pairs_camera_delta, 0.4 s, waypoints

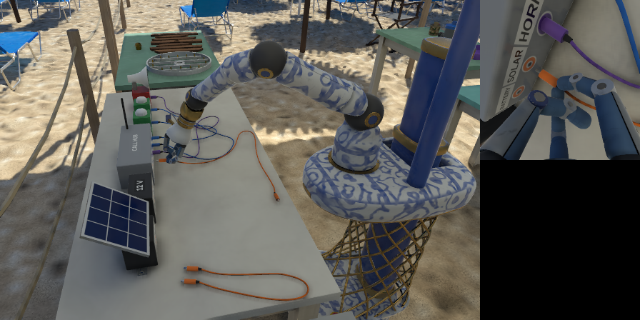R -255 -3 1269, -46 78 42, 87 30 38, 13, tips 0 28 102, 7 0 140, -8 1 141. Base. Camera 735, 1 -84 -54

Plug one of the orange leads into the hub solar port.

position x=-12 y=+1 z=-3 rotation rx=+0.0 ry=-0.3 rz=+0.3 grip=-4 thumb thumb_x=+0 thumb_y=+0 thumb_z=+1 index index_x=-13 index_y=-1 index_z=-7 middle middle_x=+14 middle_y=-2 middle_z=-8
